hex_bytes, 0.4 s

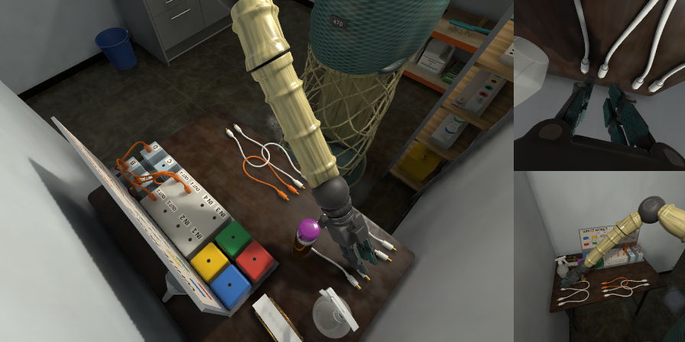R 255 729 144, 44 70 -56, 79 0 62, 27. Base. Camera 801, -3 86 51, 100 4 0

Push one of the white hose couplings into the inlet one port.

8777F89757EC81C7EBC2F800800800
